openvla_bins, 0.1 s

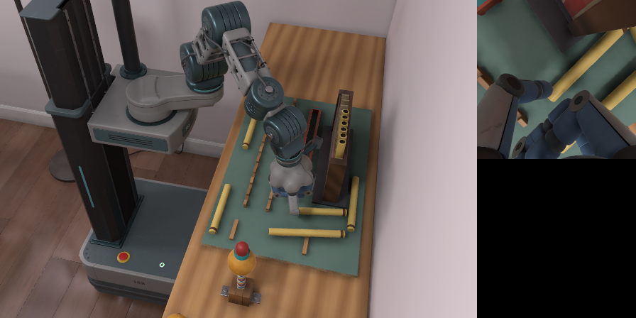R 142 106 1242, 16 67 72, -5 73 -68, 27, tips 0 -20 157, -23 0 94, 0 26 158, 17 0 122. Base. Camera 1877, 1 -68 -73

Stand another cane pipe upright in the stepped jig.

128 131 131 128 128 128 43 128 128 128 128 128 128 128 128 128 128 128 128 128 128 128
